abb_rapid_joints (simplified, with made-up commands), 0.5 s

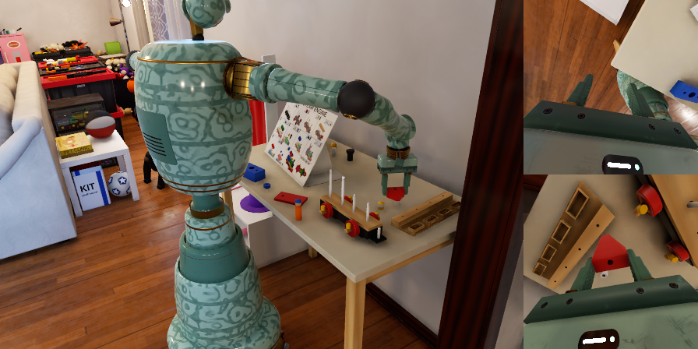R joints 79 83 -105 91 -112 69 -55, 367 -540 94, 1 -1 -100, -71 71 -1, 55. L joints 80 86 -93 130 105 -92 73, 319 373 181, 0 0 -100, 1 -100 0, 62. Torso joints 375. Base. Camera -696 -1092 711, 60 67 -43, 72 -69 -6
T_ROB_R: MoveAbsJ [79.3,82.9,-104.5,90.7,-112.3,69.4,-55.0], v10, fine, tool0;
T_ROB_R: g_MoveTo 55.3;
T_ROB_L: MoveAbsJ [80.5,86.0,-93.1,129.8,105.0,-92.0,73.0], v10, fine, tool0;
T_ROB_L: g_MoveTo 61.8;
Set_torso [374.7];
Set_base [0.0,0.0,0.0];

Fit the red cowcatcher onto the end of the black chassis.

T_ROB_R: MoveAbsJ [79.4,99.3,-112.4,97.1,-108.8,60.8,-90.0], v300, fine, tool0;
T_ROB_R: g_MoveTo 45.3;
T_ROB_L: MoveAbsJ [82.9,86.0,-95.4,129.8,105.1,-92.0,73.1], v20, fine, tool0;
Set_base [0.0,0.1,0.0];
